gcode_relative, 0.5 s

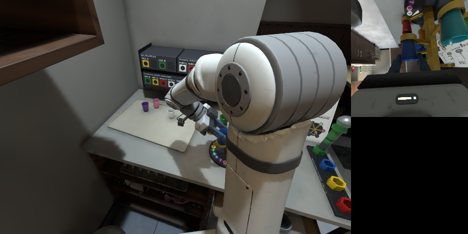R 403 -85 203, -26 -76 -59, 95 -32 0, 43. Base. Head -6 39. Camera 8 141 621, 77 -8 -63, -11 -99 0

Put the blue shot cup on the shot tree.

G91 G1 X-0.1 Y0.3 Z0.9 A-0.2 B0.1 C0.0 S57.7
